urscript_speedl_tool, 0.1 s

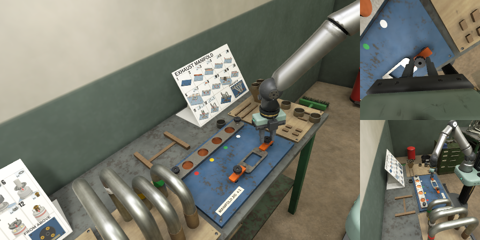R 248 629 668, 0 100 0, 99 0 13, 31. Base. Camera 675, -10 58 81, 99 16 0

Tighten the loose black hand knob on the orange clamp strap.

speedl(in_tool([0.000, 0.000, 0.000, 0.00, -0.01, 1.83]), a=5)
rq_move(255)
set_base([0.000, 0.000, 0.00])
